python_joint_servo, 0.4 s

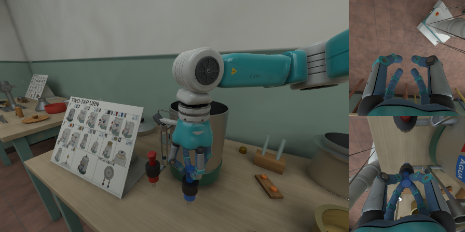R joints 54 53 -64 125 -109 91 5, 341 -201 177, 0 0 -100, -27 -96 0, 16, tips 0 -16 121, 15 0 122, 0 13 122, -15 0 122. L joints 61 88 -49 125 -80 92 -43, 354 354 332, 0 -1 -100, -10 -100 1, 30, tips 0 22 123, 22 0 123, 0 -22 123, -22 0 123. Torso joints 503. Base. Camera 156 -47 397, 80 -48 -35, -51 -86 0
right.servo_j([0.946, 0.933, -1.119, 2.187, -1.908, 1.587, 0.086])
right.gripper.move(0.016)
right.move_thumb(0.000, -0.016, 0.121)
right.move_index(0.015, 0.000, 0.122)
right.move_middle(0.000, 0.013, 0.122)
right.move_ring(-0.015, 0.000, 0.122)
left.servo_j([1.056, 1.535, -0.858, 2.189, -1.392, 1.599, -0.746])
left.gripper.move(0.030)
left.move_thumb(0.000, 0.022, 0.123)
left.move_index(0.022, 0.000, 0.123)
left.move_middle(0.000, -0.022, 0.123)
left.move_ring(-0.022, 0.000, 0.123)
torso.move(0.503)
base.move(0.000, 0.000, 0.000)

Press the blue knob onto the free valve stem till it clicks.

right.servo_j([0.946, 0.933, -1.119, 2.187, -1.910, 1.586, 0.086])
right.gripper.move(0.027)
right.move_thumb(0.000, -0.021, 0.122)
right.move_index(0.020, 0.000, 0.123)
right.move_middle(0.000, 0.018, 0.123)
right.move_ring(-0.020, 0.000, 0.123)
base.move(0.000, 0.000, 0.001)
